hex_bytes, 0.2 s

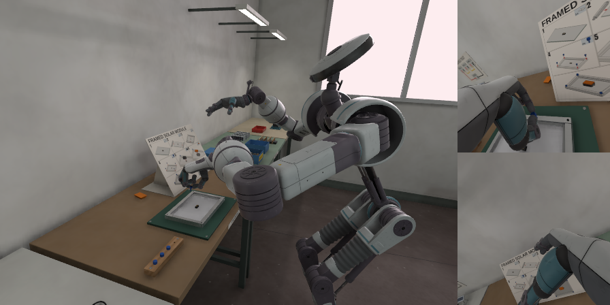R -44 220 1414, -49 43 -76, -81 9 58, 119, tips 21 -14 152, 30 130 154, 6 130 155. L -149 507 1049, -20 98 5, 96 18 21, 1, tips 24 -42 133, 27 -71 135, 9 -56 79. Camera 1385, 1 30 95, 100 -4 0

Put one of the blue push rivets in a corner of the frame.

8008008008008008000008008008008008008008008008009D287785A6A176F7F8FFF800800800800800800800800800
